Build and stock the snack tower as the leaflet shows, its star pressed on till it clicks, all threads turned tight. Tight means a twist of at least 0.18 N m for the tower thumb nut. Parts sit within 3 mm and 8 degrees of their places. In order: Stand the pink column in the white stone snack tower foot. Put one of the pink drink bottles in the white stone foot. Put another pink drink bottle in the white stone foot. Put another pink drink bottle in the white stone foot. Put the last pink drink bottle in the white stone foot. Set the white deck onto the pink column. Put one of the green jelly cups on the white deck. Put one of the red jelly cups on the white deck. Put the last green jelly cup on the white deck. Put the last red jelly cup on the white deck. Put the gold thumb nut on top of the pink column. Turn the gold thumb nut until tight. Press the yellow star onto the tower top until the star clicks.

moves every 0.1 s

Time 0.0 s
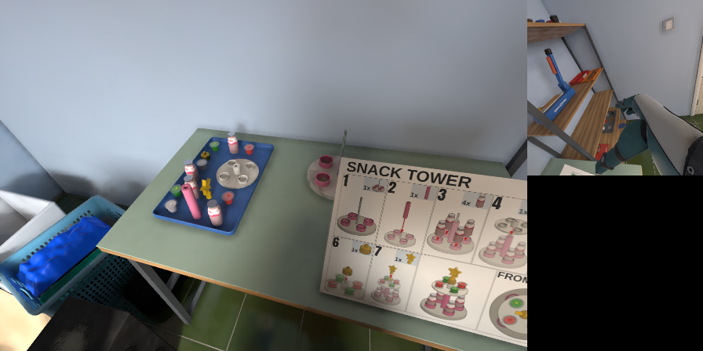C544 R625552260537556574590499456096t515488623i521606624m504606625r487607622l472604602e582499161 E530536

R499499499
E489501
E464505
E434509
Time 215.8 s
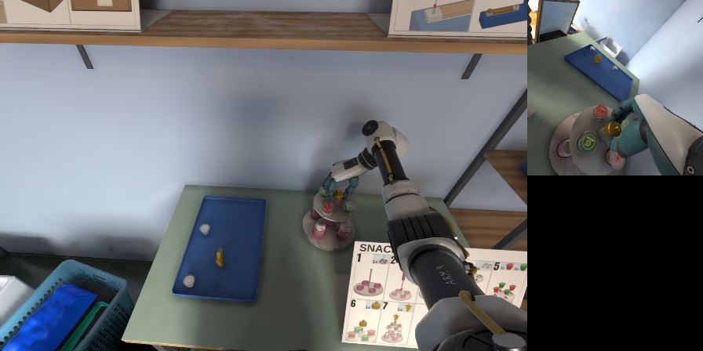C544 R559655384500600500400500510024t513527624i524565626m506568625r490540560l479540554e570603305 E480543

R500498497500522500500
R500499498500528500500t504514497m500492498r500501498l500501498
R500499498501538500500
R500498497501544500500t504514496r499501498
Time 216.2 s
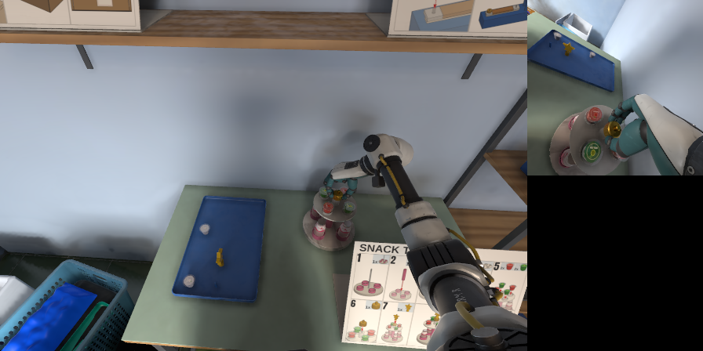C544 R559655384501600499413501550024t514527625i524565626m507567625r490541558l479541552e580610293 E480543

R501499497501545500500
R500499498500545500500m499492497l500501499
R500499497500546500500
R500499497500548500500i499491498r500502499
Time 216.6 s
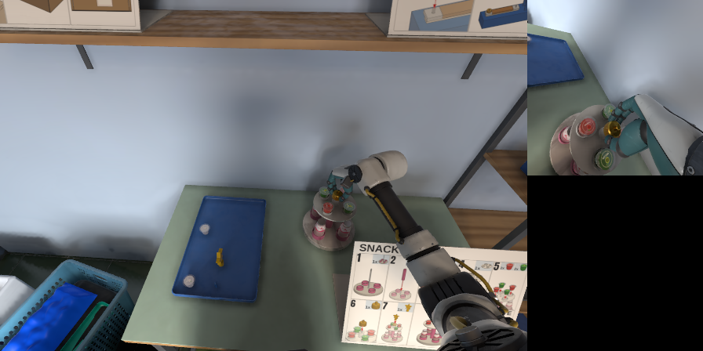C544 R558655384499600499461500592024t515528624i524566626m506568625r490542556l478542551e581618282 E480543

R501499497500550499500
R501499497500554499500
R500499497500556499500t501512497i498490497
R500499497499556499500
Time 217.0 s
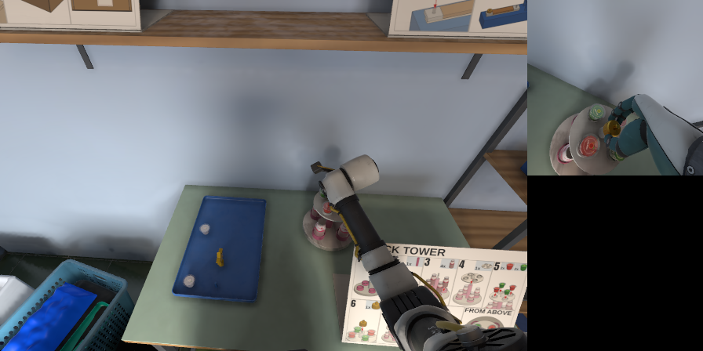C544 R559655384498600501535500594024t517528624i525567626m506568625r490543556l478542551e564626282 E480543

R500499497499556499500
R501499497499556499500
R500499496498556499500
R500499496498555499500t498513496m500494498
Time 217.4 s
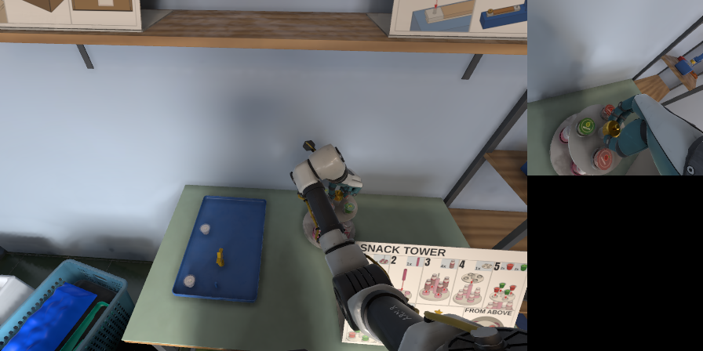C544 R559655384498600501592501539024t518527624i524566626m506566625r490543556l478542551e545623293 E480543

R500498496498551499500
R500498495498543499500
R500498494498537499500
R500498493499533499500
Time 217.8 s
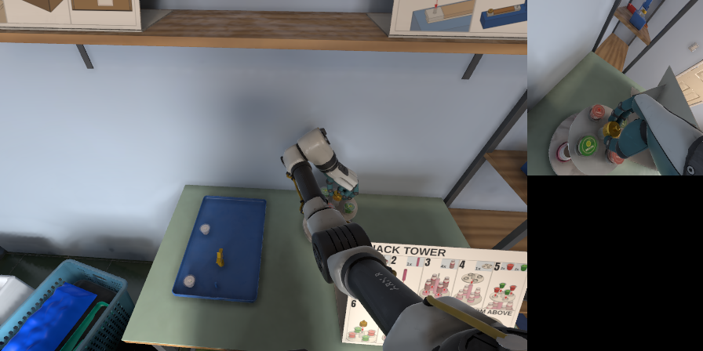C544 R559655384500600501597500475024t516526624i524564625m506565625r490543556l478542551e536609307 E480543

R499497493499521500500
R499497493499508500500
hold
R499497493499500500500
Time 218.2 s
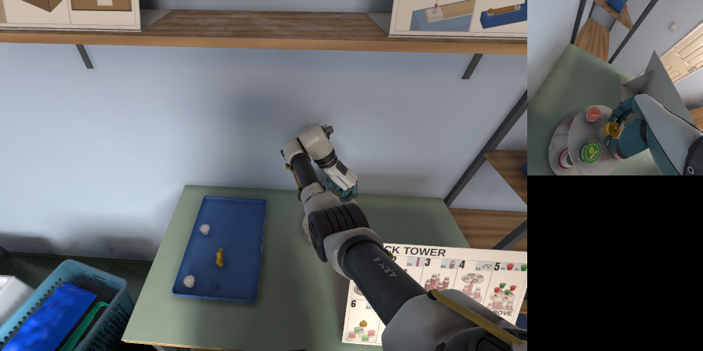C544 R559655384500600501591500458024t516526624i524564625m506565625r490543556l478542551e534603312 E480543

Rt499512497i499495498m501497499
Rt499505499i499498499m500499499
Rt500499500i500501500m500501500
Rt500497500i500503500m499503500
Rt500495500i500505500m500505500
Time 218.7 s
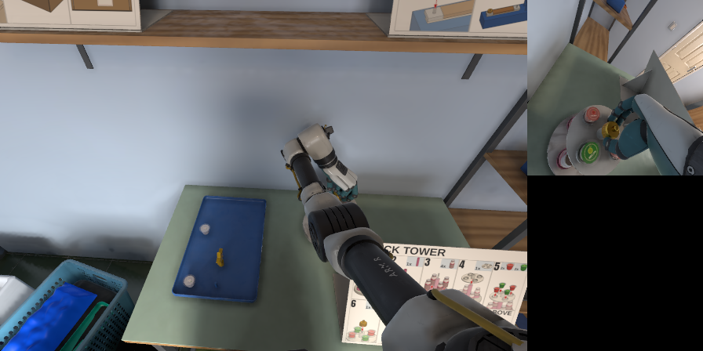C544 R559655384500600500591500457029t517523624i524567625m506567625r490543556l478542551e534603312 E480543

Rt499495500i500509500m500507501r500499502l500499501
Ri500507500r500498506l501498505
Rt499499500i500504500r500498504l500498504
R499498496500499500500t499501500r500498507l501498504
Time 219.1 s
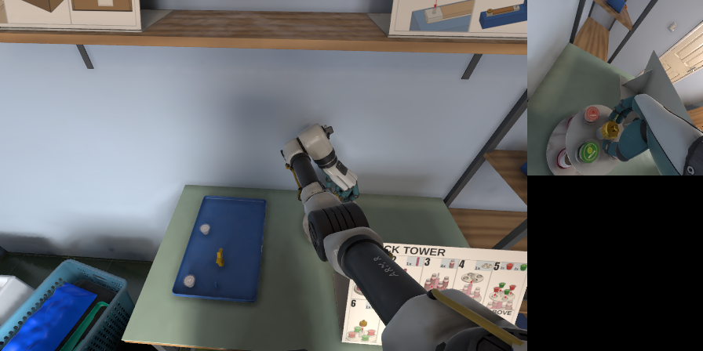C544 R559655384500600500591500458040t516519624i524574625m506573626r490541560l478540555e534603312 E480543

R500498497500488500500l500499504
R500498497500475500500r500499505
R500499497500469500500r500500502
R499499497501463500500r500500501l500500502
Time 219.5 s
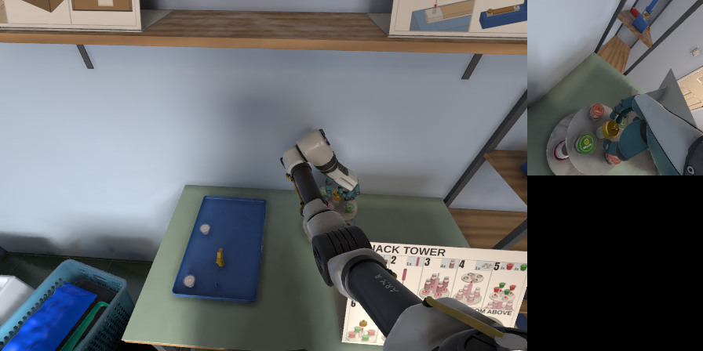C544 R559655384500600499600500492039t515520625i524574625m506573626r490540565l478539558e536612305 E480543

R500498498501455500500r500500501
R500499497500449500500
R501498498500446500500
R501498498500445500500
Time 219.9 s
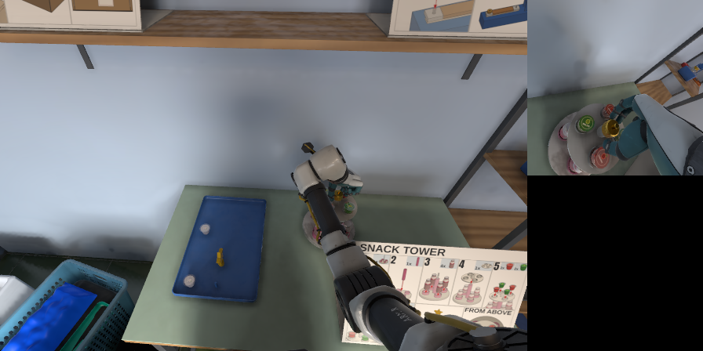C544 R559655384500600499578501562039t515520625i524574625m506573626r490540566l478539560e547625291 E480543

R500498498501444500500
R500499498501444500500
R500499498500445500500
R500498498500446501500
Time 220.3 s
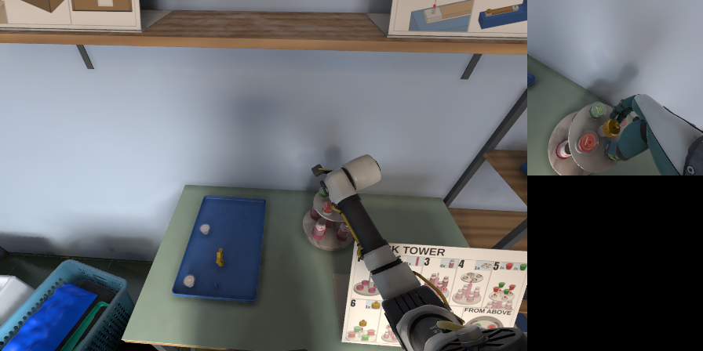C544 R559655384501600499508501600039t515520624i524574625m506573626r490540566l478539560e568625281 E480543

R500498499500449501500
R501498499500452501500
R501498498500454501500
R501497498500455502500
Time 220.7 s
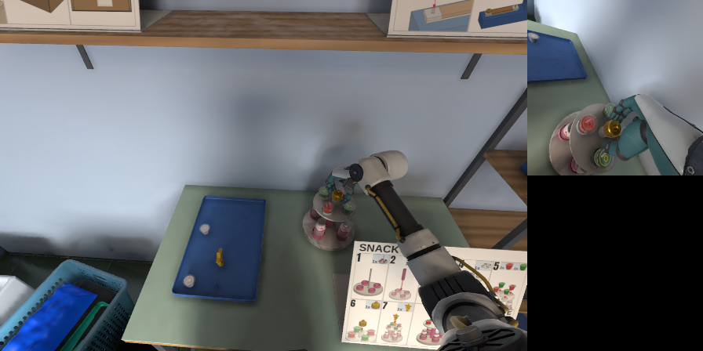C544 R559655384501600500442501581039t515520624i524574625m506573626r490540566l478539560e582616284 E480543

R501498498499455501500
R501498498499454501500
R500497498500457501500
R499496497500466501500
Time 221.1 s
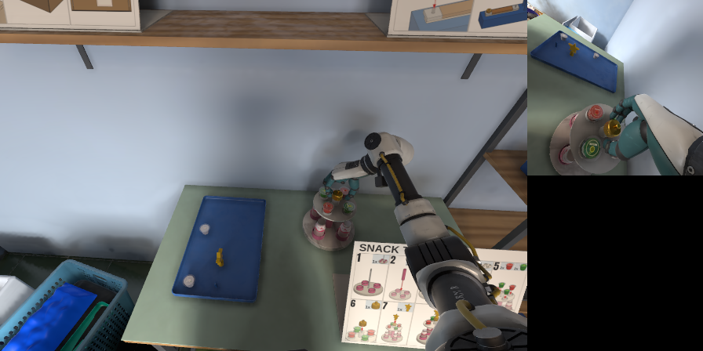C544 R559655384500600500405500531039t515520624i524574625m506573626r490540566l478539560e577608297 E480543

R499497496500474501500
R500497495500479500500
R500497495500480500500
R499498495500481500500
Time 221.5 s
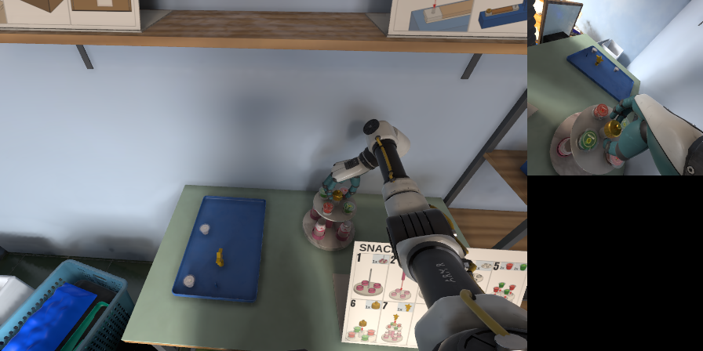C544 R559655384499600500400499500039t515520624i524574625m506573626r490540566l478539560e569601307 E480543

R498497495500486500500
hold
hold
hold
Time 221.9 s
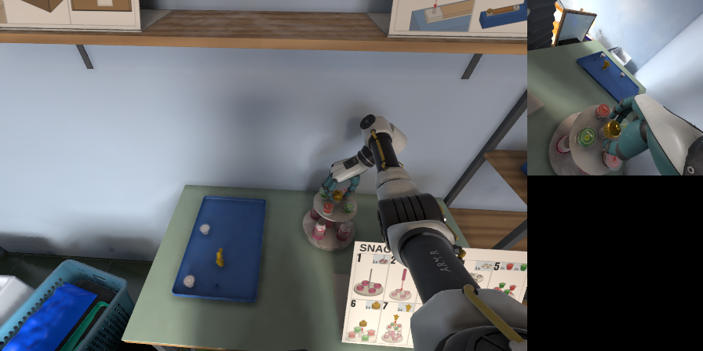C544 R559654384499600500400499491039t515520624i524574625m506573626r490540566l478539560e564596312 E480543

hold
Rt500504500i499497500m501496500
Rt500505500i499495500m501495500
Rt500505500m500494500
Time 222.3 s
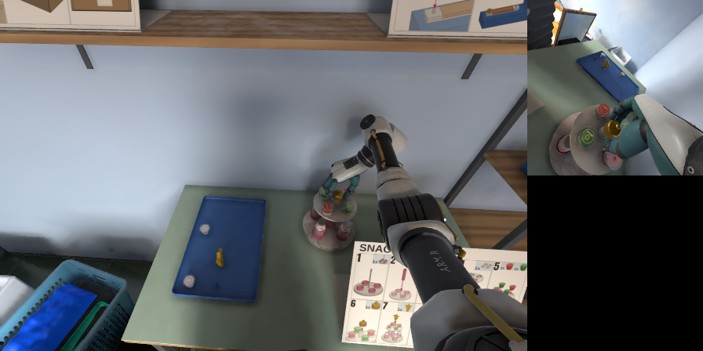C544 R559654384500600500400499491032t515524624i523571625m507571626r490540566l478539560e564596312 E480543

Rt500505500i500495500m500500499
Rt500504500i500495500
Rt500504500i500495500m500501499
Rt499500500i500499500
Rt500505499i500497499m500497500r500500499l501500499
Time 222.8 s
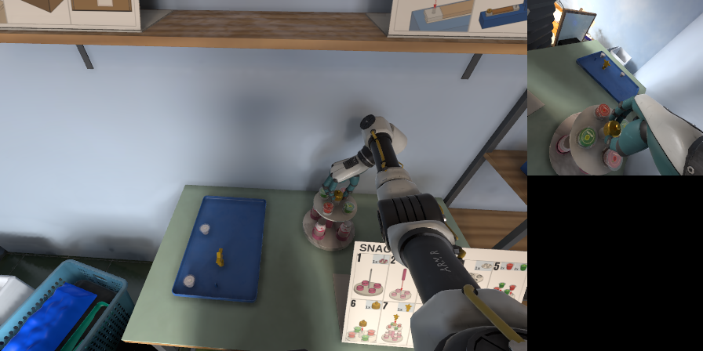C544 R559654384500600499400499491028t515527625i524568626m506571625r490540566l478539560e564596312 E480543

Rt501510497i499494498m500494499r500500497l501500497
Rt501514496i499492498m500493498
Rt501509498i499494499m500495499r500500497
R499497494500507499500t501508498r500500497l501501497
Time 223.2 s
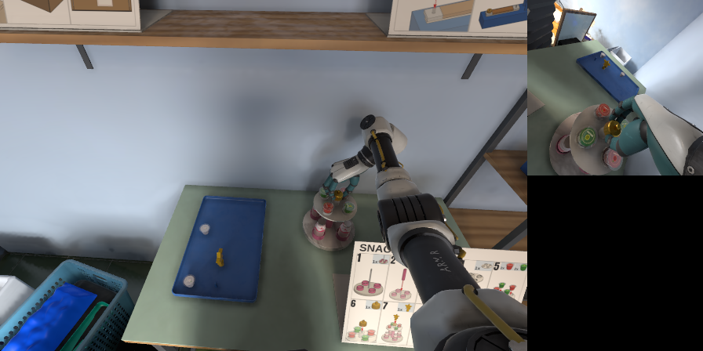C544 R559654384500600499400500492025t515529624i524567626m506570625r490540563l479539557e564596312 E480543

R499498495500515499500
R500498495501520500500r500500497
R500498496501521500500t502511497i499494498m500495498r500500497l500500498
R500498497501521500500t503512497m500494498l500500498
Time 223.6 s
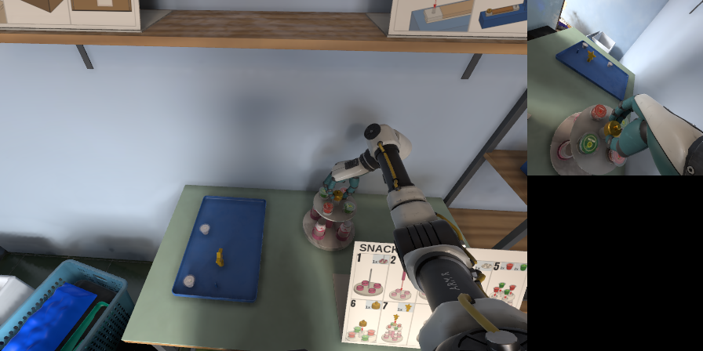C544 R559655384500600500402500519025t514529624i524567625m507570625r490540560l479540554e572604303 E480543

R500498498500525500500t503512497i499493498r500501497l500500498
R500498498500534500500l500501498
R500498498501543500500
R500498497501545500500r500501499
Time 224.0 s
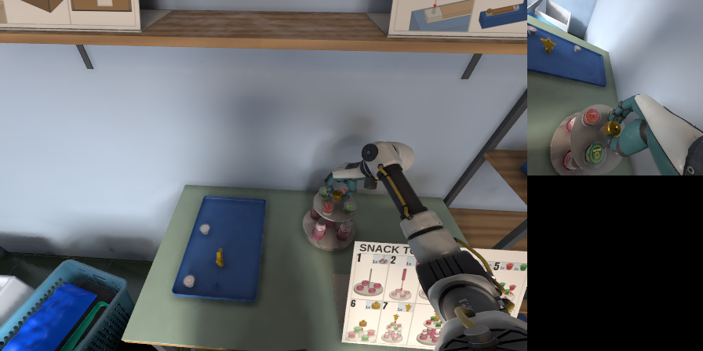C544 R559655384500600499424501565025t515529624i524567625m507570625r490541557l479541552e581611291 E480543

R501498498501545500500
R501499498501546500500m499493498r499501499l500501499
R501499498501548499500
R501498498500549499500t501510497m499494498r499501499
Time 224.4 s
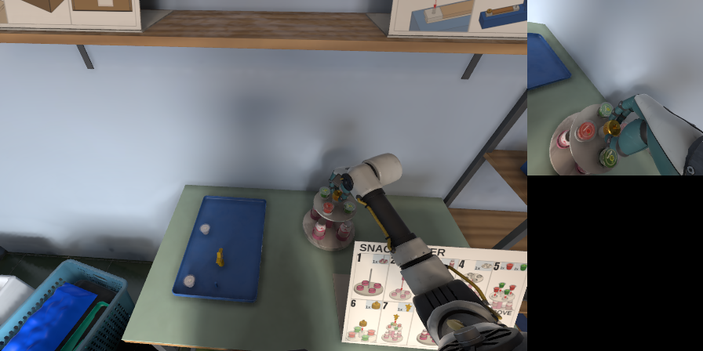C544 R559655384500600500482500598024t516529624i524568625m506569625r490542556l478542551e580619281 E480543

R501499498500552500500t500508498i498493498m500495498r500502499
R501499498500555499500t500507498m500496498
R502498498500556499500t499507498m500497499
R502498498500555499500t498509498m500496499
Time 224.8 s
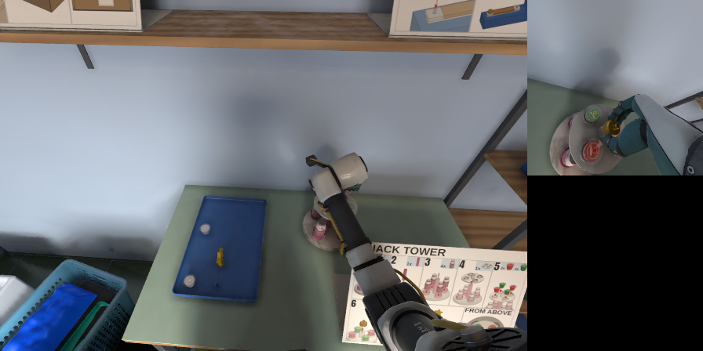C544 R559655384498600500557501582025t518528624i524568625m506568624r490543556l478542551e560627283 E480543

R502498498500556499500t498511497i499492498
R502498497499556499500t498513496
R502498497499555499500
R502498497499552498500
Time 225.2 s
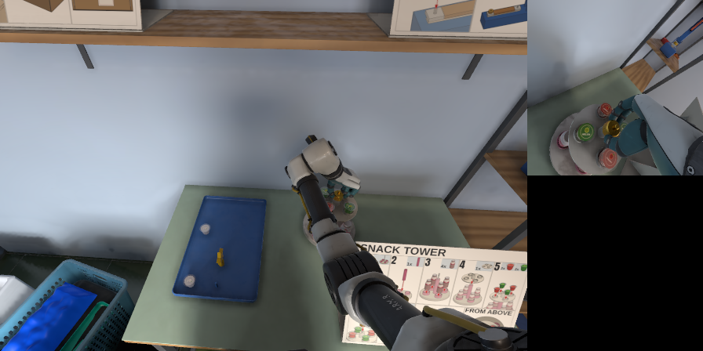C544 R559655384499600501599501516024t517528624i525567625m506567624r490543556l478542551e542620296 E480543

R503498496499545498500
R503498495499538499500
R503498494499534500500
R503497493500525500500
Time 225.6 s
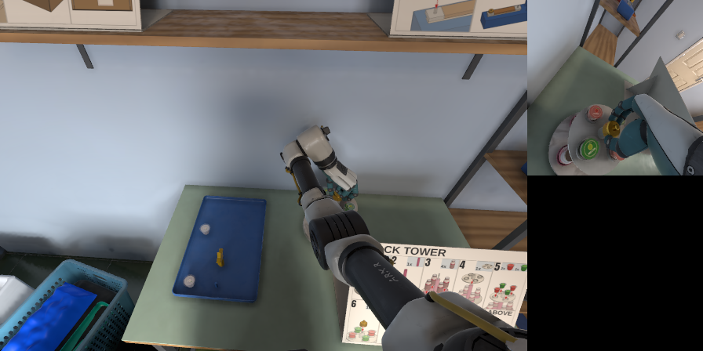C544 R559655384500600500593500463025t516527624i524566625m506567624r490543556l478542551e535606309 E480543

hold
R502498493500503500500
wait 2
R502498494t499514497i498495499
Rt499507499i499498500m500499500
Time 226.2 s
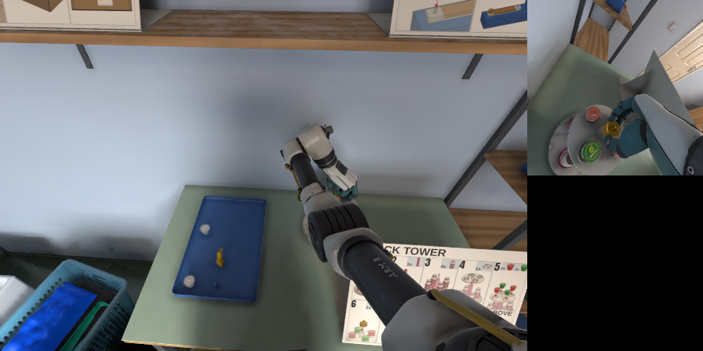C544 R559655384501600500591500458025t516526624i524566625m506567624r490543556l478542551e534603311 E480543

Rt500499500i500501500m500501500
Rt500498500i501502500m500503500
Rt500497500i501504500m500505500
Rt499496499i500506500m500505500r500498502l500499502
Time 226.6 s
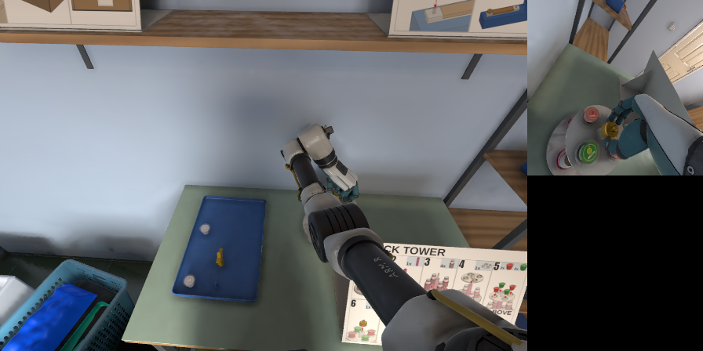C544 R559654384501600500590500457033t517522625i525569625m506570624r490543556l478542551e534603312 E480543

Rt498497499r500499504l500499503
Ri499503500m500502501r500498507l501498506
Rl501498505
R500498497500492500500r500499503l500500502
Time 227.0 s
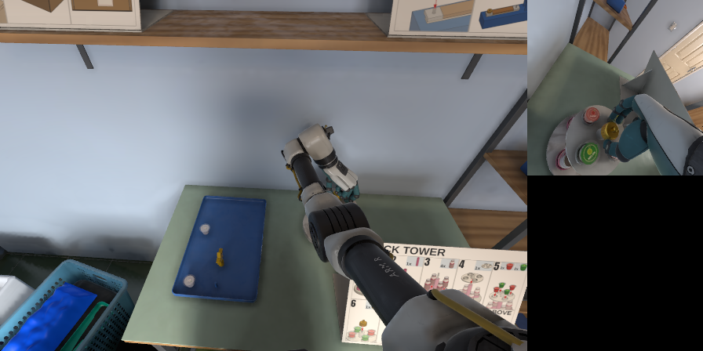C544 R559655384500600500591500459038t515520624i524573625m506573625r490541562l479539556e534603312 E480543

R500498497500479500500m500501500r500500502l500500502
R499499497500470500500r500500502
R499498497500465500500l501499503
R500498498500457500500r500500502l500500502
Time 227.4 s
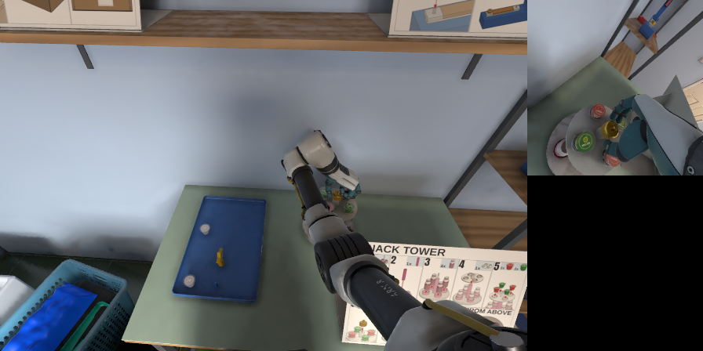C544 R559654384500600500600500503039t515520624i524573625m506574625r490541564l479539558e538614303 E480543

R500499498500450500500
R500499497501447500500r500499501l500500501
R500499497501445500500r500499501
R500499498500444500500
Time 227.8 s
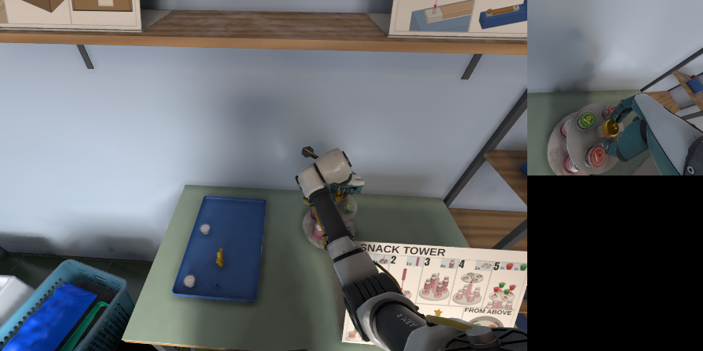C544 R559655384500600500568500573039t515519624i524573625m506574625r490540566l478539560e550626288 E480543

R500498499500445500500
R500498499500444501500
R500499498500445501500
R500498498501448501500
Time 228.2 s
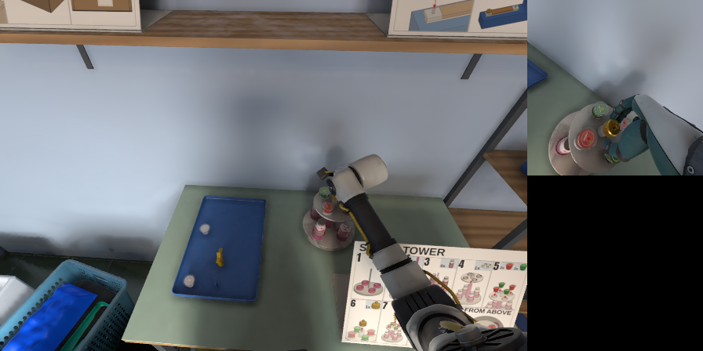C544 R559655384501600499494501600039t515519624i524573625m506574625r490540566l478539560e571624281 E480543

R501498498501451501500
R501498498500453501500
R501498498499454501500
R500498498499455501500
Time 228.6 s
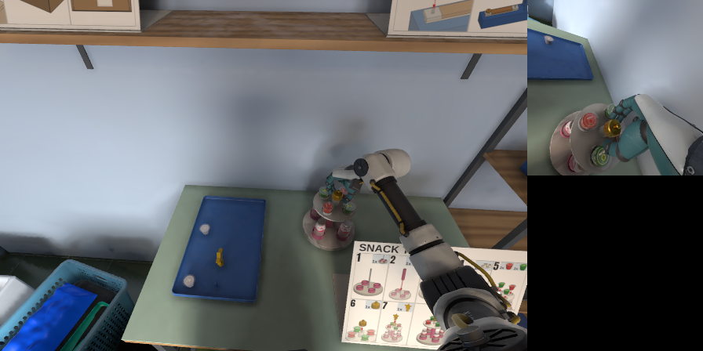C544 R559655384501600500432501574039t515519624i524573625m506574625r490540566l478539560e582614285 E480543

R501498498500455501500
R500497498500456501500
R499497497500463501500
R498497496500472501500
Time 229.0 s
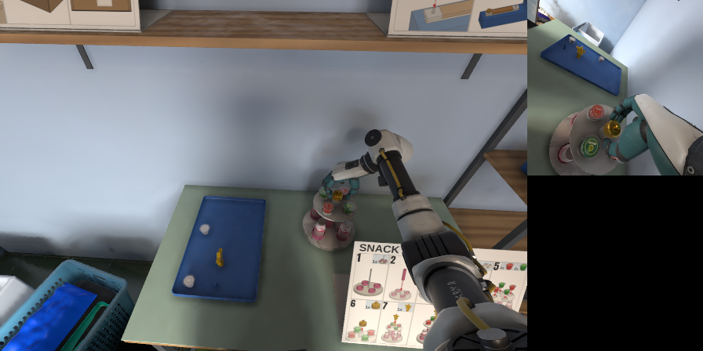C544 R559655384500600500403500525039t515519624i524573625m506574625r490540566l478539560e576607299 E480543

R500497495500477500500
R500497495500478500500
R499498496499479500500
R498497495499485500500
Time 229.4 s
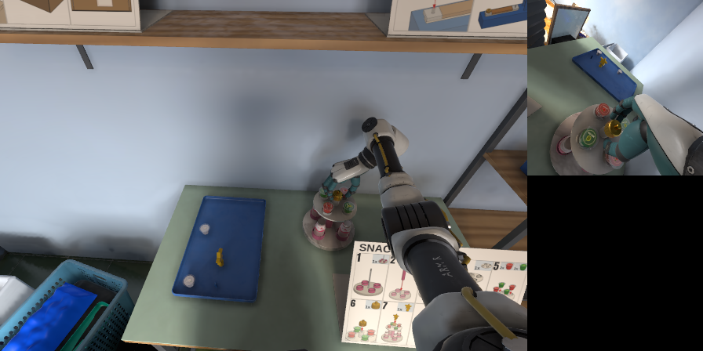C544 R559655384499600499400499494039t515519624i524573625m506574625r490540566l478539560e566598310 E480543

hold
R499497493
hold
Rt500502500i500498500m500498500
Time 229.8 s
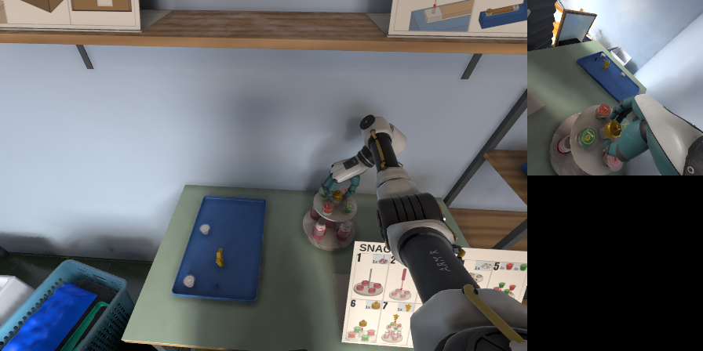C544 R559655384499600499400499491039t515519624i524573625m506574625r490540566l478539560e564596313 E480543

Rt500504500i500495500m500495500
hold
Rt500503500i500495500m500495500
Rt500503500i500495500m501500500
